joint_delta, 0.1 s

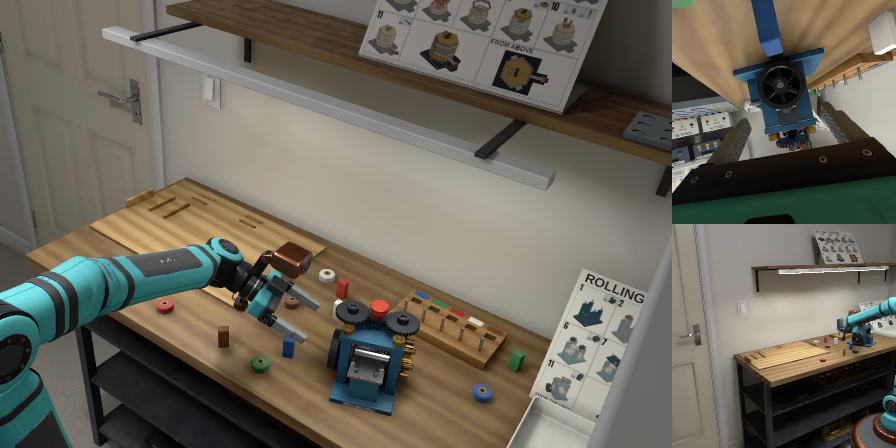R joints -12 -15 129 -69 67 107, 553 -88 121, 40 -79 -45, 89 45 0, 98. Base. Camera -253 -735 1014, 68 51 -53, 64 -77 9

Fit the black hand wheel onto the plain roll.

R458485482524548481500 B500500500
